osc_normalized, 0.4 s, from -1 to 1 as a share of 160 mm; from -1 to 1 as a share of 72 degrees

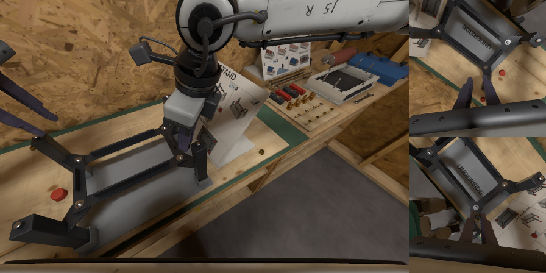R 374 48 210, 6 19 -98, 95 -31 0, 16. L 367 339 284, 23 7 -97, -94 27 -21, 27. Base. Head 0 50. Camera 147 0 504, 64 0 -77, 0 -100 0

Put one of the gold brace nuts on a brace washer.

[-0.029, 0.028, -0.187, 0.007, -0.005, 0.034, 0.85, 0.000, 0.000, 0.000, 0.000, 0.000, 0.000, 0.58, 0.000, 0.000, 0.000, 0.000, 0.000]
